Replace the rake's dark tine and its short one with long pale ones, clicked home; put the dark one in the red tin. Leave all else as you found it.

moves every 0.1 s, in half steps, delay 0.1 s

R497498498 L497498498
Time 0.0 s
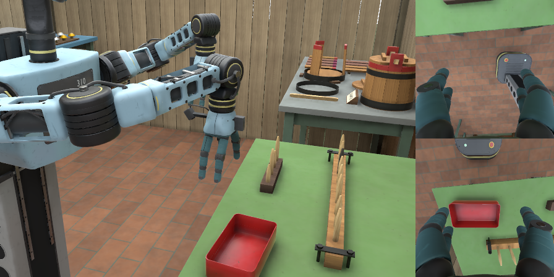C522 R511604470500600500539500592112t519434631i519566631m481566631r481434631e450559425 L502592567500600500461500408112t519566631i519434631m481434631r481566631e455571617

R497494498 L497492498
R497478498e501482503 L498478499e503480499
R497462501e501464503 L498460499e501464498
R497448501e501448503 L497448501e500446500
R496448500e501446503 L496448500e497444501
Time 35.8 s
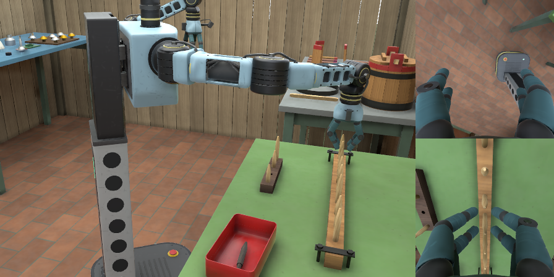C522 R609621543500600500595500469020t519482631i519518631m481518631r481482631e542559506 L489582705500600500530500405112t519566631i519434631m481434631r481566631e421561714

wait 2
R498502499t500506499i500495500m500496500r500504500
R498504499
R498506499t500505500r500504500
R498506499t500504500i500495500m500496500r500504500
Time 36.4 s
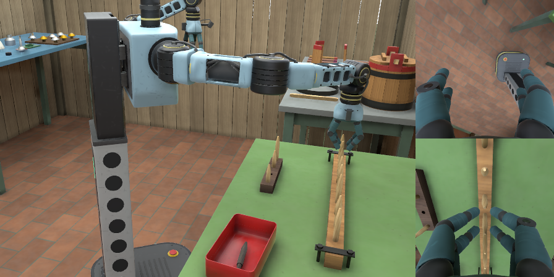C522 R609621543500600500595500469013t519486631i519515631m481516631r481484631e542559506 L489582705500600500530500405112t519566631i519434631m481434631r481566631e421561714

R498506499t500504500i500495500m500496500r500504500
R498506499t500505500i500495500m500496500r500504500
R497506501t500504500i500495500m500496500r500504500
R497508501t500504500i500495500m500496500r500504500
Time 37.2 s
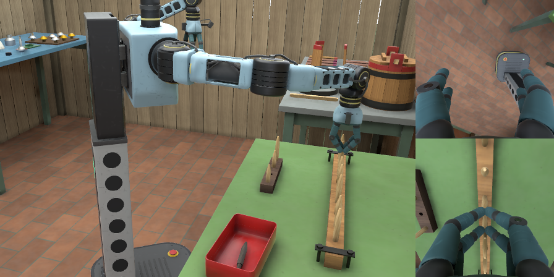C522 R609624543500600500595500469000t518495631i519506631m481508631r481492631e542560506 L489582705500600500530500405112t519566631i519434631m481434631r481566631e421561714

R499526497t500505497r500507496
R500532496
hold
hold
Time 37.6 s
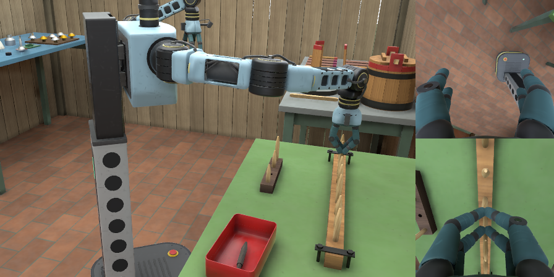C522 R609625544501600501595500469000t518495630i519505631m481506631r481494630e542561507 L488582706500600500530500405112t519566631i519434631m481434631r481566631e421561714

hold
hold
R500514496t500502500i500496499m500497499r500503499
R500496496t500501500i500500501m500500501r500500501
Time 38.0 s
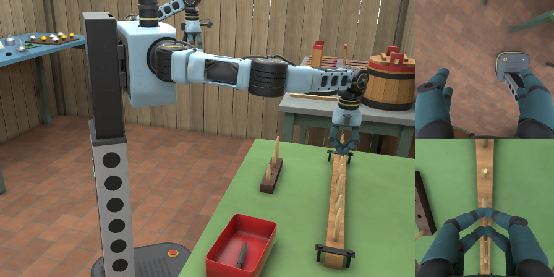C522 R609625544501600502595499469000t518495630i519506630m481506630r481494630e542561506 L488582706500600500530500405112t519566631i519434631m481434631r481566631e421561714

R500466493t500498500i500502500m500502500r500498500
R497436489t500496500i500504500m500504500r500496500
R486420461t500488501i500511500m500510500r500490500
R472424430t500485501i500514500m500514500r500487500e467470446
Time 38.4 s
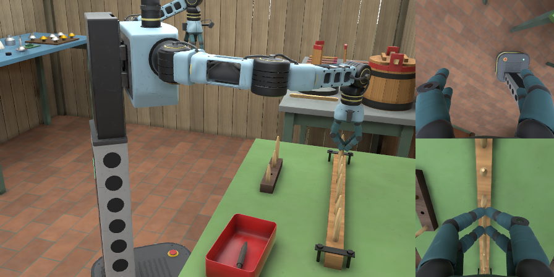C522 R609619542500600501595500469000t518492630i519508630m481509631r481491631e542560506 L490582705500600500530500405112t519566631i519434631m481434631r481566631e421561714

R461450398i500512500r500489500e456480430
R457474380t500493500r500493500e444486425
R458492371r500496500
R456498370
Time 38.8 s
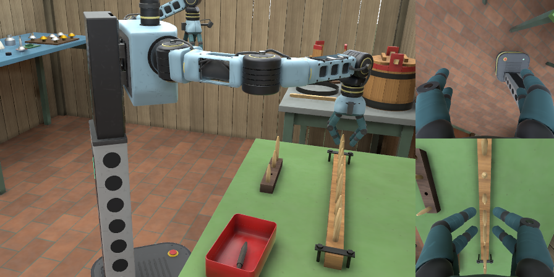C522 R604611527501600501595500469026t518478631i519521631m481521631r481479631e535556495 L489582705500600500530500405112t519566631i519434631m481434631r481566631e420560713

R455498369
R453496368
R453496368
R455500371
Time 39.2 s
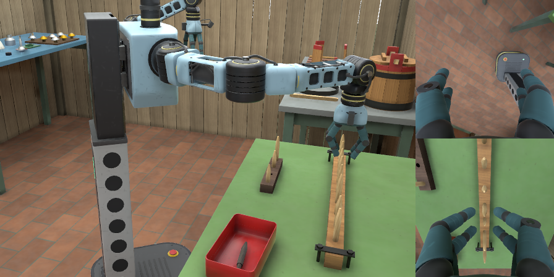C522 R597611505500600501595500469028t518478631i519522631m481522631r481478631e524557484 L489582705500600500530500405112t519566631i519434631m481434631r481566631e421561714

R460518383
R466540401
R476566435
R487588467
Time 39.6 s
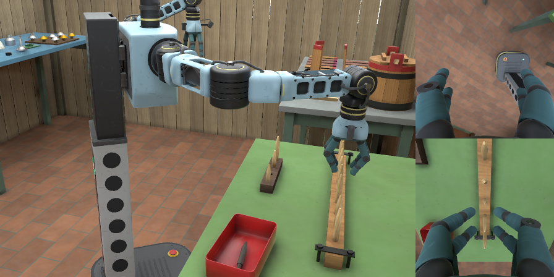C522 R591614487500600501595500470028t518478631i519522631m481522631r481478631e515559477 L489582705500600500530500405112t519566631i519434631m481434631r481566631e421561714

R494600490
R498604499
R497600501e515508509
R497592501
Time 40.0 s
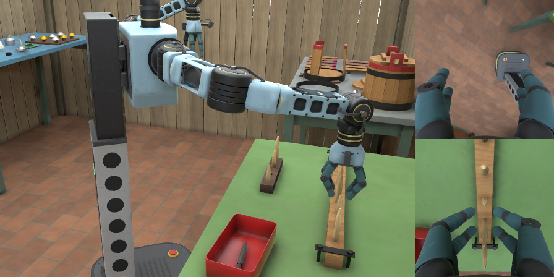C522 R590630484499600500595501469028t518478631i519522631m481522631r481478631e515561477 L489582705500600500530500405112t519566631i519434631m481434631r481566631e421561714

R497572501
R497552498
R498528499
hold
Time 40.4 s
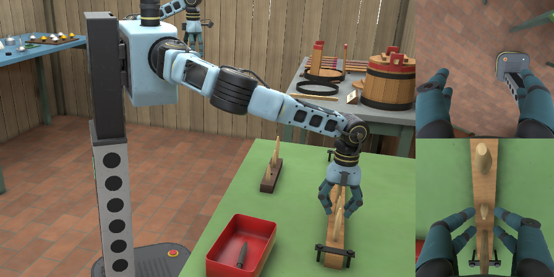C522 R590642484500600500595501469028t518478631i519522631m481522631r481478631e518562479 L489582705500600500530500405112t519566631i519434631m481434631r481566631e421560714

L497500501
R497500501
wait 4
R499498502
hold
hold
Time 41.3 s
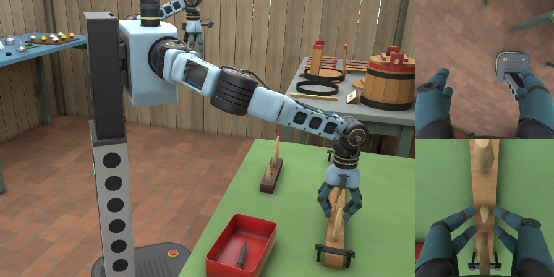C522 R590643484500600500595500469028t518478631i519522631m481522631r481478631e518563479 L489582705500600500530500405112t519566631i519434631m481434631r481566631e421560714

Rt500504500i500496500m500495500r500505500
hold
Rt500504500r500505500
Rt500504500i500496500m500496500r500505500
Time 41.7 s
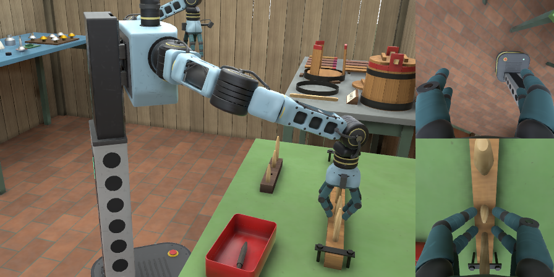C522 R590643484500600500595500469022t518481631i519519631m481518631r481481631e518563479 L489582705500600500530500405112t519566631i519434631m481434631r481566631e421560714

Rt500504500i500496500m500496500r500505500
Rt500504500m500496500r500505500
Rt500504500i500496500m500496500r500505500
Rt500504500i500496500m500496500r500505500
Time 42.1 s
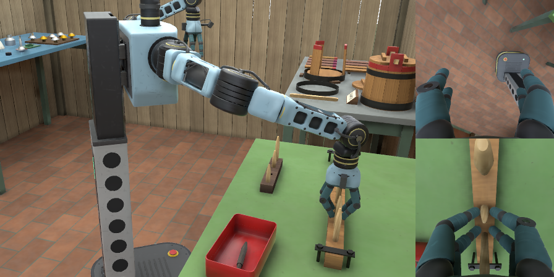C522 R590643484500600500595500469014t518485631i519515631m481514631r481487631e518563479 L489582705500600500530500405112t519566631i519434631m481434631r481566631e421560714

Rt500499500m500496500r500505500
Ri500501500m500496500r500505500
Rm500496500r500505500
Rm500496500r500504500
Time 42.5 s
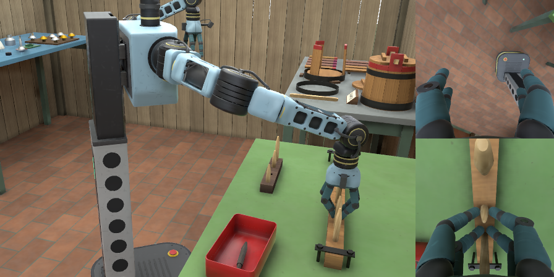C522 R590643484500600500595500469013t518485631i519514631m481510631r481492631e518563479 L489582705500600500530500405112t519566631i519434631m481434631r481566631e421560714

Rm500500501r500501500
Rt500511496i500484494m500485493r500515492
Rt500504500i500496500m500496500r500502500
Rt500502499i500497499m500495498r500505498
Rt500512495i500481491m500479489r500520489
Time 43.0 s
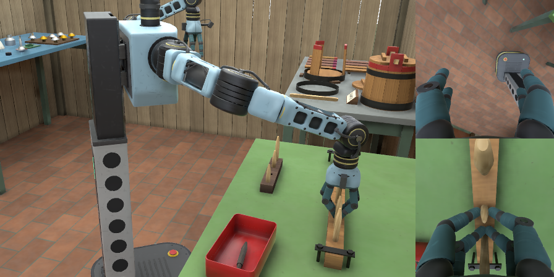C522 R590643484500600500595500469010t518487631i519513631m481507631r481494631e518563479 L489582705500600500530500405112t519566631i519434631m481434631r481566631e421560714

Rt500522487i500467478m500466475r500534475
Rt500526485i500462473m500462469r500538469
Rm500462469r500537469
R498494499
R498486499
R498480499
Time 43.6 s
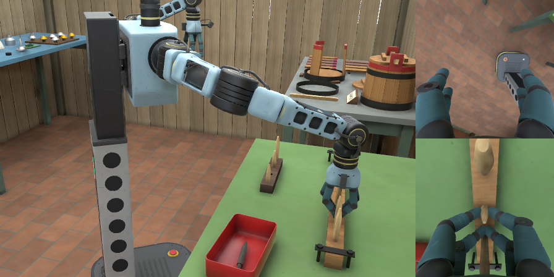C522 R590644484500600500595500469007t518488630i519511630m481506631r481496631e518563479 L489582705500600500530500405112t519566631i519434631m481434631r481566631e421560714

R498474499
R497474501
hold
hold
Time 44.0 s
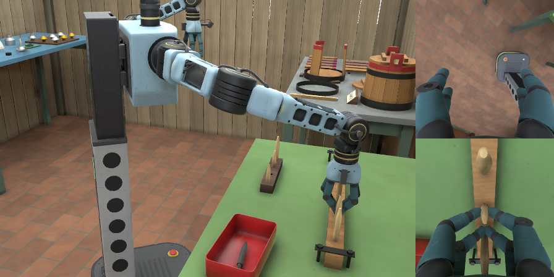C522 R590640484500600500595500469007t518488630i519511630m481506631r481496631e517562479 L489582705500600500530500405112t519566631i519434631m481434631r481566631e421560713

hold
hold
hold
R496484500t500519490i500470482m500470479r500530479
R497468501t500507497i500489495m500489494r500511494
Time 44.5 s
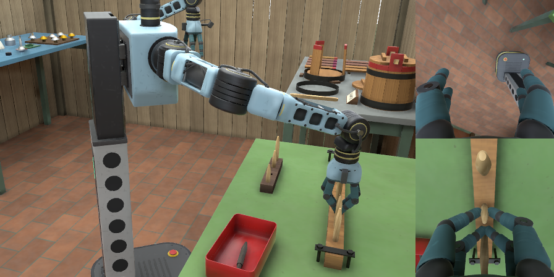C522 R590640484500600500595500469007t518488630i519511630m481506631r481496631e517562479 L489582705500600500530500405112t519566631i519434631m481434631r481566631e421560714

R498440499t500499500i500501500m500501500r500499500
R497416501t500501500i500499500m500499500r500500499
R493394508t500501500i500499500m500499500r500501500
R485386521
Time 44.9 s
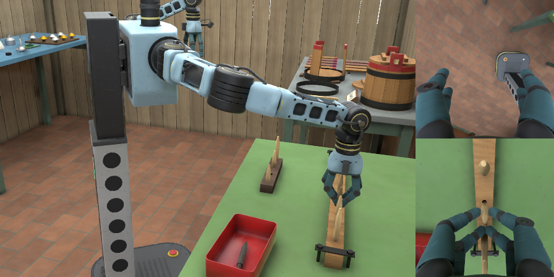C522 R590632484500600500595500469011t518487630i519514631m481508631r481494631e515561477 L489582705500600500530500405112t519566631i519434631m481434631r481566631e421560714

R469406552m500498499
R451438583t500502499i500497499
R440470606i500496498r500502499
R433488618
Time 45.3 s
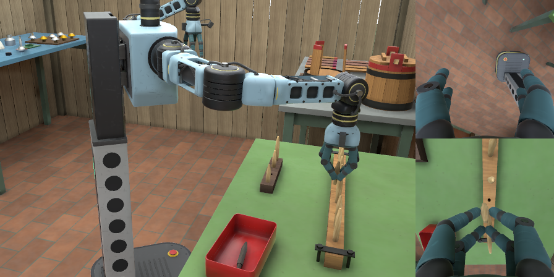C522 R586617491501600500595499469011t518487630i519514631m481508631r481494632e511559475 L489582705500600500530500405112t519566631i519434631m481434631r481566631e421560714

R430496622t500502499i500495498
R428500622t500503499
R428500622
R428502622i500495498
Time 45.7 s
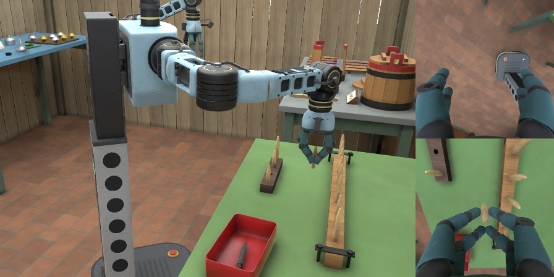C522 R576615510501600499595499469010t518487630i519514630m481508631r481494631e508559474 L489582705500600500530500405112t519566631i519434631m481434631r481566631e421560714

R429500623i500494498
R429502623t500504499
R431506620
R434518612i500493498e548496526 Le499500502
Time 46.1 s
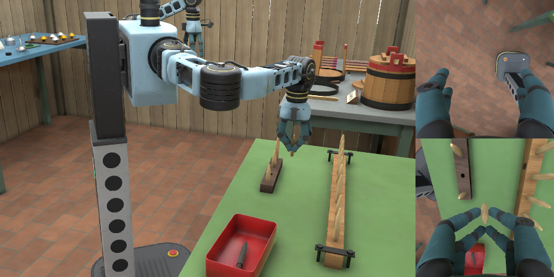C522 R565615529501600499595499469010t518487630i519513630m481508631r481494631e511559475 L489582705500600500530500405112t519566631i519434631m481434631r481566631e421560714

R449540586
R465562556t500504498
R481578528
R489582510i500492497
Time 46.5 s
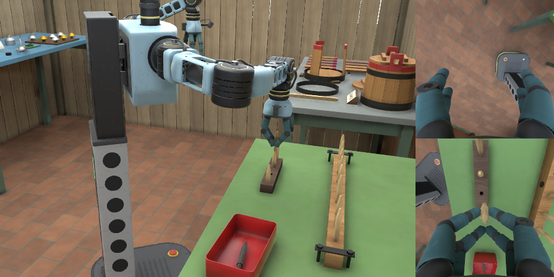C522 R556620545501600499595499469009t518487630i519513631m481508631r481494631e518559479 L489582706500600500530500405112t519566631i519434631m481434631r481566631e421560714

R495570501t500505498
R496552500
R497530501
R498514499i500491496
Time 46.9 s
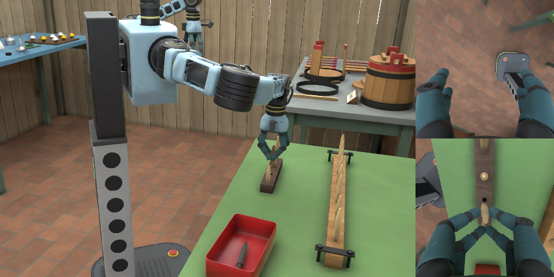C522 R555632546500600500595500469009t518488630i519513631m481508631r481494631e519561480 L489582705500600500530500405112t519566631i519434631m481434631r481566631e421560713

hold
hold
hold
R498510499i500491496
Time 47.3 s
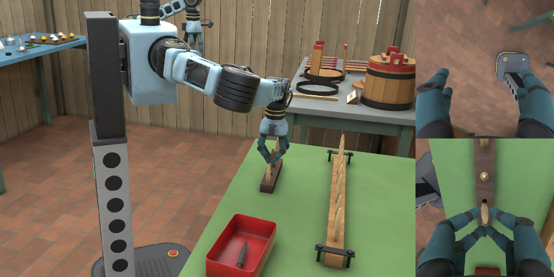C522 R555634546500600500595500469009t518487630i519513630m481508631r481494631e520562480 L489582705500600500530500405112t519566631i519434631m481434631r481566631e421560714

R501520498t500506498
R501528498i500490496
R501530498
R498528499
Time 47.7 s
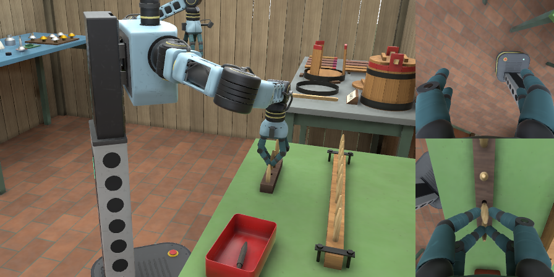C522 R555637546500600500595500469009t518488630i519513630m481508631r481494631e520562481 L489582705500600500530500405112t519566631i519434631m481434631r481566631e421560713

R498524499
R498524499i500489496
R498526499
R498528499t500507498
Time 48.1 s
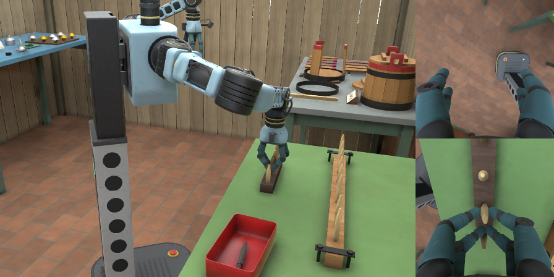C522 R555641546500600500595500469009t518488630i519513630m481508631r481494631e521564481 L489582705500600500530500405112t519566631i519434631m481434631r481566631e421560713

R498526499
Ri500489496
R498508499i500488496
hold
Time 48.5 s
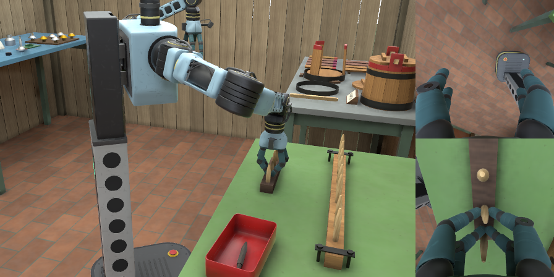C522 R555645546500600500595500469009t518488630i519513630m481508631r481494631e522565482 L489582705500600500530500405112t519566631i519434631m481434631r481566631e421560713

hold
Ri500488495
Rt500502498i500494496m500504499r500496499
Rt500493499i500501497m500514499r500484499
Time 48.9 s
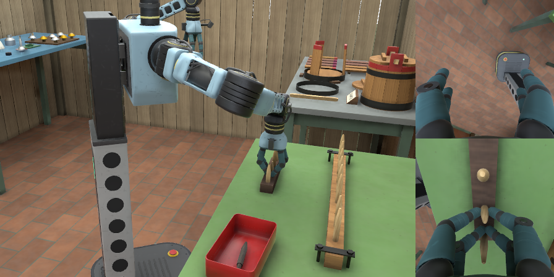C522 R555646546500600500595500469009t518488630i519512631m481508631r481494631e522565482 L489582705500600500530500405112t519566631i519434631m481434631r481566631e421560713

Rt500490500i500504498m500514500r500484500
Rt500489500i500507499
Rt500494501i500508501
Rt500499501i500507502
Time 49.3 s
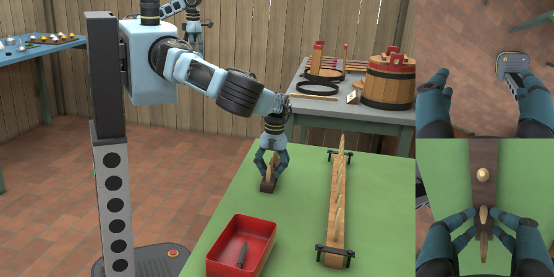C522 R555646546500600500595500469024t518477630i519517628m481521631r481479631e522565482 L489582705500600500530500405112t519566631i519434631m481434631r481566631e421560713

R498498499
R498484499i500503502
R498466499
R498434499
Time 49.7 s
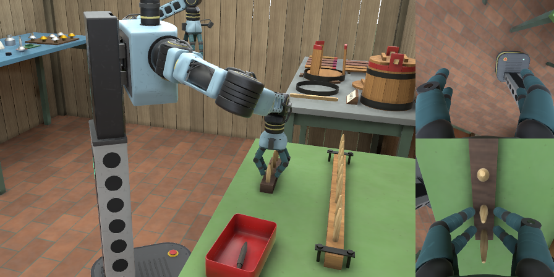C522 R555645546500600500595500469029t518477631i519522631m481522631r481478631e521565482 L489582705500600500530500405112t519566631i519434631m481434631r481566631e421560713

R500406500
R499382502
R503370511
R511382541e532470521 Le499500502
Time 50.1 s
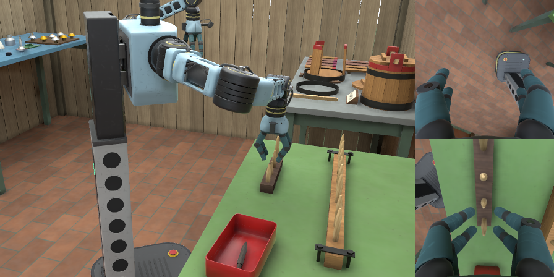C522 R555630546500600501595500469029t518477631i519523631m481522631r481478631e519562480 L489582705500600500530500405112t519566631i519434631m481434631r481566631e421560713

R524406577e567470551 Le499500502
R534432608e592472580
R538454620e597476599
R532496607
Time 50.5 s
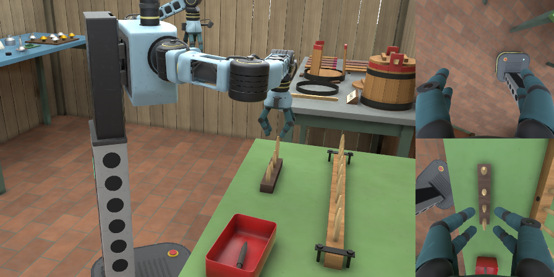C522 R559615558500600500595500469029t518477631i519523631m481522631r481478631e527557486 L489582705500600500530500405112t519566631i519434631m481434631r481566631e421560714

R522538580
R510578546
R505600519
R500608504
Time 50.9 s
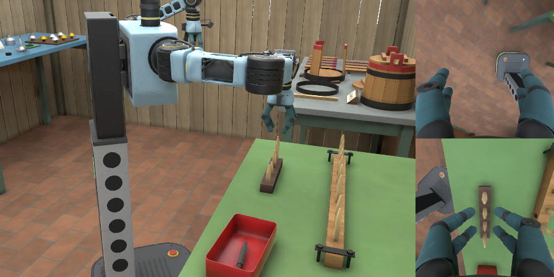C522 R563620571499600499595500469029t518477631i519523631m481522631r481478631e538557499 L489582706500600500530500405112t519566631i519434631m481434631r481566631e421561714

R498604499
R497586498
R498562496
R498536496
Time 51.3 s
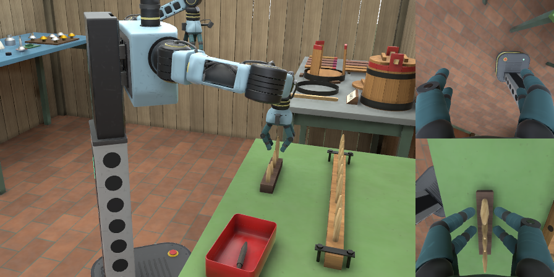C522 R563636572500600500595500469029t518477631i519523631m481522631r481478631e539564501 L489582705500600500530500405112t519566631i519434631m481434631r481566631e421561714

hold
hold
hold
hold
hold
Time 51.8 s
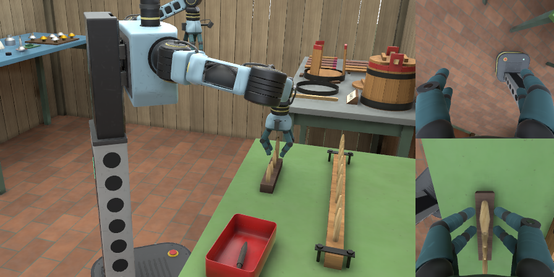C522 R563640572500600500595500469029t518477631i519523631m481522631r481478631e539565501 L489582706500600500530500405112t519566631i519434631m481434631r481566631e421561714

hold
R499500497
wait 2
Rt500511500i500489500m500495500r500510500
hold
Rt500504500i500495500m500495500r500505500
Rt500503500i500496500m500495500r500504500
